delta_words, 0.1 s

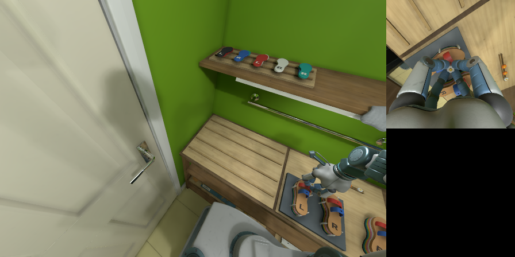R 545 613 179, 7 100 4, 94 -5 -33, 14, tips 0 -16 157, 16 0 157, 0 16 158, -17 0 157. Base. Camera 1496, 0 77 64, 100 0 0

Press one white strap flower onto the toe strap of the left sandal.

R down 8 away 1 close 14t500508497i489500495m500487494r510500495 B500500500
